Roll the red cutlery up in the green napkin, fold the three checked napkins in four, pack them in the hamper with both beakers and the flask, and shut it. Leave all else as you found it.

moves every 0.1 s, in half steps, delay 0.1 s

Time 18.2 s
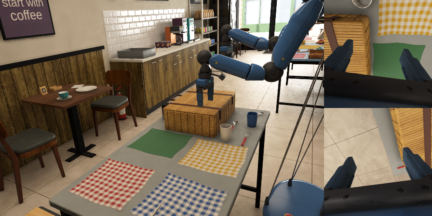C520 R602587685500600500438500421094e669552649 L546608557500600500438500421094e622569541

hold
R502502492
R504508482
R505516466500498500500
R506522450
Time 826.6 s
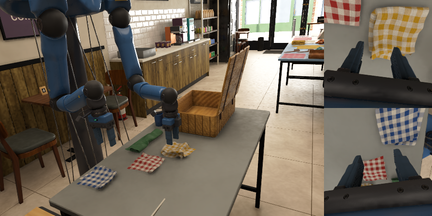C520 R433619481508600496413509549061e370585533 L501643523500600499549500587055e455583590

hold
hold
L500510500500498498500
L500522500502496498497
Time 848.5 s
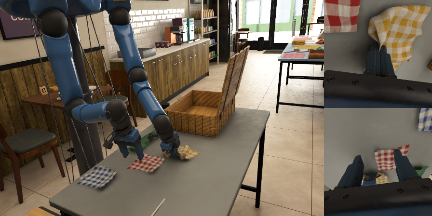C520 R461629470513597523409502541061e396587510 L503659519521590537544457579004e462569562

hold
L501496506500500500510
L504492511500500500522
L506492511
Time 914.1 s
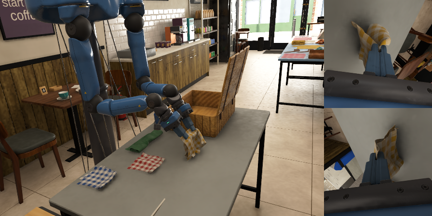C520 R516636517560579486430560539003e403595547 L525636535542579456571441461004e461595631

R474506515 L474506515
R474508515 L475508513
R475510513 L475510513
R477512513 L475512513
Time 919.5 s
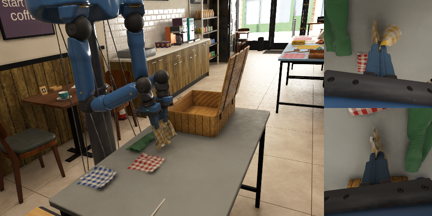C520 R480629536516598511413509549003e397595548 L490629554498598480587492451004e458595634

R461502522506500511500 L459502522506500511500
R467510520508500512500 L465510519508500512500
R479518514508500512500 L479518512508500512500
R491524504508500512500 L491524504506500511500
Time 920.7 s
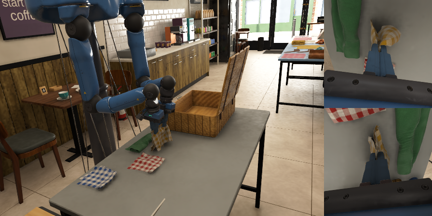C520 R480636537498598520413488549003e405595546 L490636554481598490587512452004e462594629

R526506485502500502500 L528506485
R528508485502500502500 L528506485502500502500
R526508485502500502500 L525508487
R525508487 L525508487502500502500
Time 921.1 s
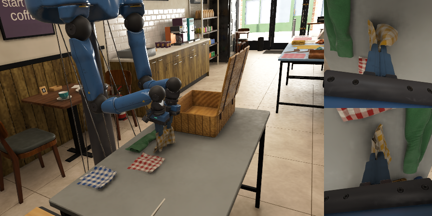C520 R486638533496597522414486549003e413595543 L496638551479597491586514452004e467593623

R525510487502500502500 L525510487
R525510487 L526510485502500502500
R523510487502500502500 L523512487
R521510488 L521510488
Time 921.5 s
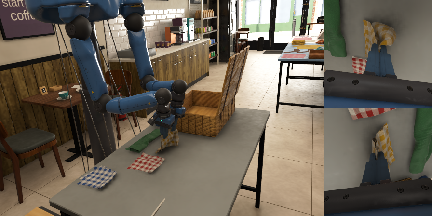C520 R491640530495597523414484548003e418594542 L501640548477597492586517452004e470591619

R514506491 L514506493500500502500
hold
hold
hold
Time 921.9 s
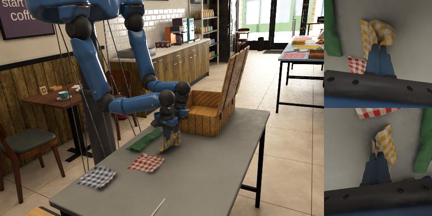C520 R494641529494597523414483548003e422593540 L504641547476597492586517452003e472590616

hold
L500500500
R505502497500500502500 L505504497
R511508494502500502500 L511510494502500500500
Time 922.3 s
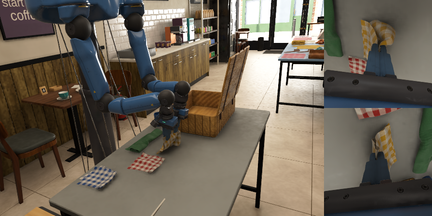C520 R494641529494597523414483548003e422593540 L504641547476597492586517452003e472590617

R516514491502500502500 L516514491502500502500
R521516490502500502500 L521514488502500502500
R521516488502500502500 L521516490502500502500
R519516488502500502500 L521516488502500502500
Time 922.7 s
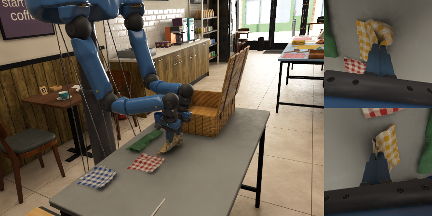C520 R498644527492597524414481548003e426592539 L508644545475597494586519452003e475589613

R519516490502500502500 L519518490502500502500
R519516490 L519516490502500502500
R519518490500500502500 L519516490
R519516490502500502500 L519516490
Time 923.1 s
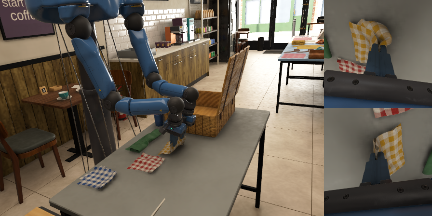C520 R503649524490596525415479548003e433589536 L512649542472596495585522452003e480585608

R516516491502500502500 L516516491502500502500
R516516491 L514516491
R514516491500500502500 L516516491
R514514491 L514516493500500502500
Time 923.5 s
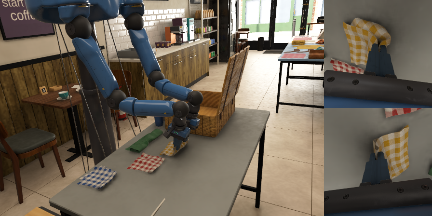C520 R506652522488596526415477548003e438587534 L516653540471596496585523452003e484582604

R514516493502500500500 L514516493
R514516493502500500500 L514516493502500500500
R514516493 L514516493502500500500
R514516493500500502500 L514516493
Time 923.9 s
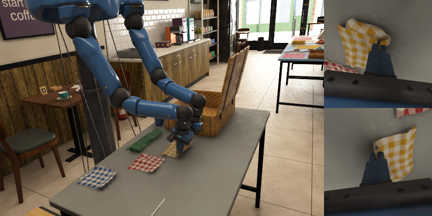C520 R509656520488596527415476547003e443585532 L519656538470595496584525452003e488579600

R512516492 L514516493500500502500
R511512494 L512512492
R509508496 L507508495
L502504498
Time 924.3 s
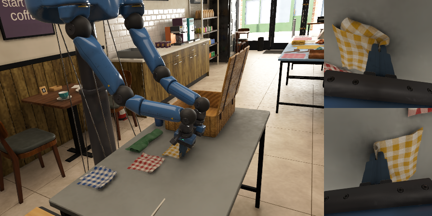C520 R512659519487595527416475547003e447582530 L521659537469595496584526452003e492575597

R500502500502500500500
hold
hold
R507498495497500497500 L509498498499500496500
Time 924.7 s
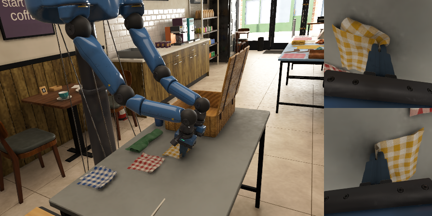C520 R512659519487595528416474547003e448582530 L521659536469595496584525452003e492574596

R516496491493500492500 L516496493498500491500
R519496490494500491500 L519494490496500491500
R519496490494500489500 L519494488494500491500
R521496490496500489500 L521496488494500491500
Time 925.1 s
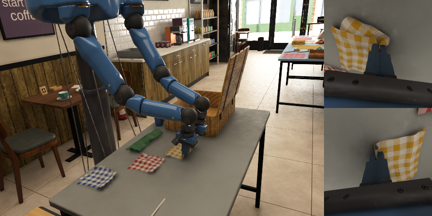C520 R515659517492597524414481548003e447582530 L525658535475597494585519452003e492575596

R519498490496500491500 L519500490496500491500
R519500490495500493500 L519502490495498493500
R519502490495500493500 L519502490495500493500
R516502491 L518502492497500493500
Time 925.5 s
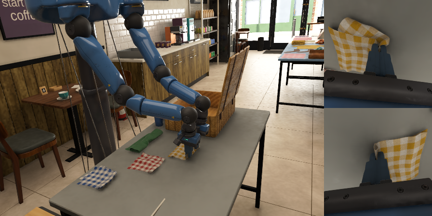C520 R520658514498598521413488548003e448582530 L529659532481598490587512452003e492574596

R514502493497500495500 L514502493497500495500
hold
hold
R500500500 L500500500500500498500
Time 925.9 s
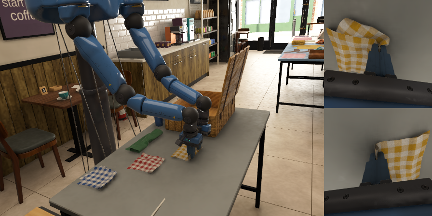C520 R522659513501598519413492549003e449581529 L532659531483598488587509451003e493573595

hold
hold
R495500503500500500510 L495498503500500500510
R491498506500500500521 L491496506500500500521
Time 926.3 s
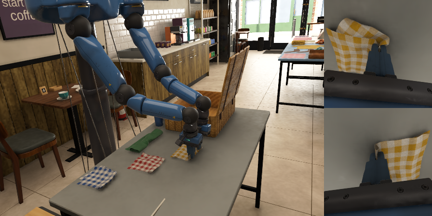C520 R522659513501598519413492549003e449581529 L532659531484598489587508451003e493573595

R486496507 L488496508
R489494506 L489494506
R495494503 L496486501
R500490498 L507476497
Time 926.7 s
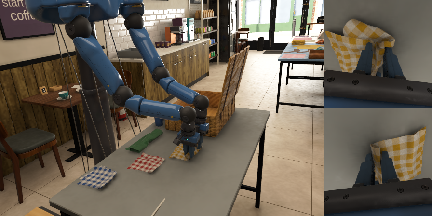C520 R520658514501598519413492549024e446583530 L529658532484598489587508451024e490577598

R505486497 L513468499498498500500
R505484495 L511462498498496498500
R505482495 L501460504497488493500
R503480497498500498500 L492460510498478491503
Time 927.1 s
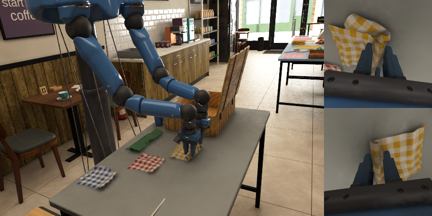C520 R521655513501598519413492549024e446583530 L532650532486598487588506454024e490578599

R503478497 L485468515496472491500
R501478494 L480478516496470491500
R500476492 L476484517496470491500
R498476489500500498500 L478484518496468489504
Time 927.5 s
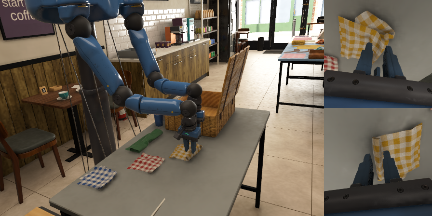C520 R521650512502598518413493549024e446583530 L528644535497598482596498474026e482585607

R491476486498500498500 L478486516496468491500
R481476482498500498503 L476488515494468491500
R474478480498500498500 L475490513494470491500
R468480479498500498500 L475494513491470492500
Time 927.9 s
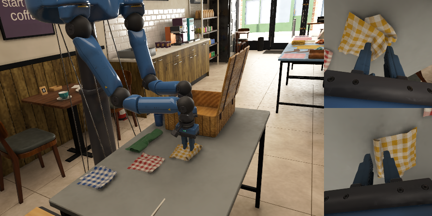C520 R518645509504598517413495549024e443584530 L523641539509597479600490498028e473590616

R466480478498500498500 L477498512491468494500
R468480477498500498500 L478500510491468494503
R470482477498500498500 L476504505489470494500
R468482477498500498503 L476506505487470495504
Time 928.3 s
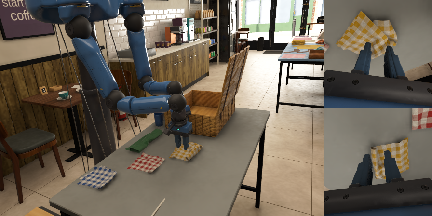C520 R511641504506598516413498549027e437587530 L518640541520595476596486523028e466593623

R466484478500500498500 L476508505487470495500
R467484481501500496500 L477510503487470495500
R464488484505500495500 L477512503485472495500
R464492488509500494503 L477514501484472497500
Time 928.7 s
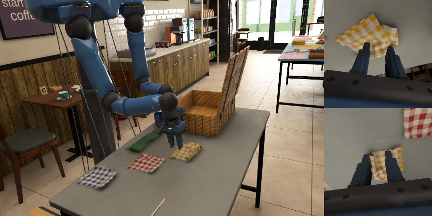C520 R503637499510598518413500549030e429590530 L512643542531591471586486548032e460595631

R467498491512500492500 L477514501484470497500
R470500496514500491500 L477514501484470497500
R474502499514500493500 L477512501485472495503
R478502499512500492500 L477512503485472495500
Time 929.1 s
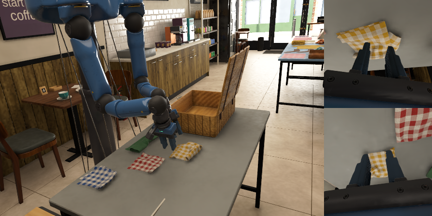C520 R496636498515595526413501549033e425591530 L508646542539587469575490566032e457595635

R480502500511500494500 L477512503484470497500
R484504501509500496503 L477514503484470497500
R488502499507500495500 L479512504486474497500
R490502500507500497500 L483510503488478498500
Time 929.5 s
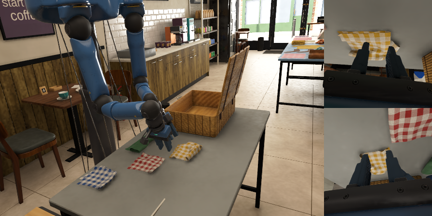C520 R492637498519592533413501549033e422592530 L502648543549581469558496581035e456595639

R492500500504500499500 L487508501490484498500
R494500501502500498500 L491504502494490499500
R496500499502500498500
hold
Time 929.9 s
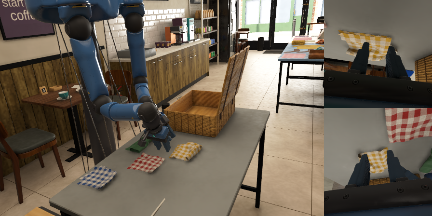C520 R491637498521591536413501549036e420592530 L500650543553579469549501587035e455595640

R500500500 L500500500
hold
L500500500
L500500500502504500500
L502500500506508501500
L504500501509514504500
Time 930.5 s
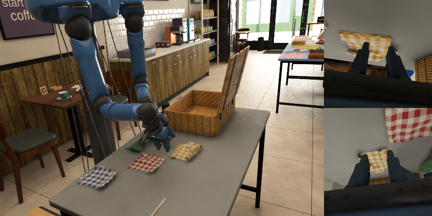C520 R491637498521591537413500549036e420592530 L500650543553579469551500586035e455595640

L504498501511518504497
L504498501513524505500
L506498501515526505500
L505498503517526506500
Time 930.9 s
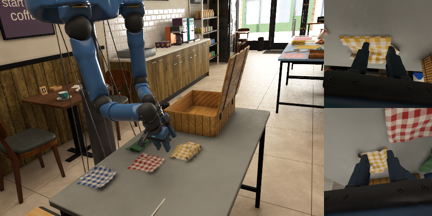C520 R491637498521591537413500549036e420592530 L501650544546583469562495579035e456595639

L505498503517528506500
L506498501517528506500
L505500503517526506497
L505500503517528506500
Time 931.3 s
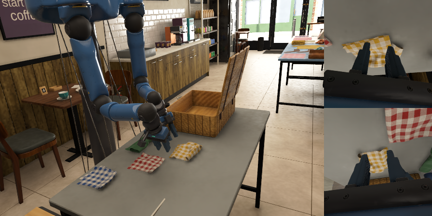C520 R491637498521591537413500549036e420592530 L502649544536589472577489563032e457595637

L506500501515528505500
L505500503515528507500
L507502504515528507500
L508502502513528505500
